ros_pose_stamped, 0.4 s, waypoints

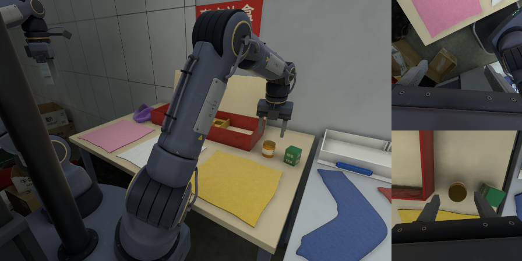R 524 -377 102, 15 0 -99, -1 -100 0, 65. L 251 380 304, 0 0 -100, -64 -77 0, 110. Base. Camera -185 -408 433, 81 39 -44, 42 -91 -3
right_pose: {position: {x: 0.5240, y: -0.3768, z: 0.1016}, orientation: {x: 0.997, y: -0.004, z: 0.076, w: 0.000}}
right_gripper: {position: 0.0654}
left_pose: {position: {x: 0.2509, y: 0.3796, z: 0.3041}, orientation: {x: 0.940, y: -0.341, z: 0.001, w: 0.002}}
left_gripper: {position: 0.1100}
base: {forward: 0.0000, left: 0.0000, turn_left: 0.000}

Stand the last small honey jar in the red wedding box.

right_pose: {position: {x: 0.5243, y: -0.3792, z: 0.0444}, orientation: {x: 0.997, y: -0.004, z: 0.076, w: 0.001}}
left_pose: {position: {x: 0.2506, y: 0.3796, z: 0.3042}, orientation: {x: 0.940, y: -0.341, z: 0.001, w: 0.002}}
base: {forward: 0.0001, left: 0.0002, turn_left: 0.000}
